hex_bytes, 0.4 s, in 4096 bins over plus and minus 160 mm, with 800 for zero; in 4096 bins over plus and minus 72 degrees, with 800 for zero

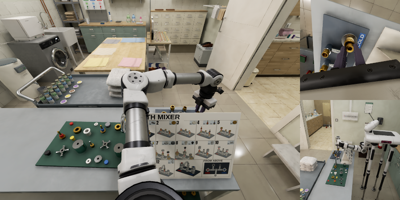R 284 496 461, 0 100 0, 48 0 -88, 20. Base. Camera 1461, 0 66 75, 100 0 0

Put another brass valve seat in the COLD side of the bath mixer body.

8077E3861800800800DEA800800800
